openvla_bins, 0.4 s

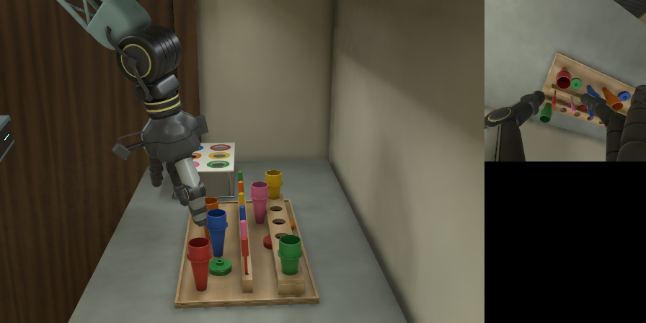R -96 75 929, 19 90 39, -39 -30 87, 66, tips 0 -50 176, 30 123 159, 0 39 178, -30 123 159. Camera 570, -2 -94 -33

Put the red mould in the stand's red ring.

131 139 134 129 127 126 89 128 129 128 128 128 128 128 127 128 128 128 128
